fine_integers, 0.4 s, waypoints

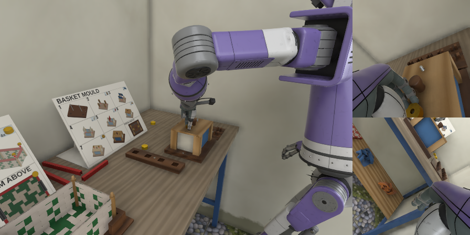R 96 -201 769, 31 -18 -93, 80 58 15, 96, tips 15 -12 123, 21 106 124, 4 106 125, -13 107 122. L 426 216 937, 8 -6 -99, -78 62 -10, 21, tips 15 -29 124, 24 -65 125, 5 -64 125, -10 -42 56. Base. Camera -193 823 1303, 71 -61 -36, -64 -77 4
9625,-20113,76913,12954,24519,-220,9600,1503,-1208,12306,2110,10568,12423,398,10635,12531,-1251,10672,12161,42620,21559,93726,-13484,27803,-1356,2086,1503,-2852,12389,2416,-6515,12530,535,-6361,12546,-1018,-4230,5604,0,0,0

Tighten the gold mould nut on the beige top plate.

9606,-20115,76895,12959,24522,-213,9600,1492,-1200,12307,2113,10562,12425,393,10631,12533,-1256,10666,12164,42418,21407,93812,-11251,28945,-1380,598,1640,-4614,11889,2253,-5513,12234,545,-5503,12208,-1016,-4234,5596,9,-3,0
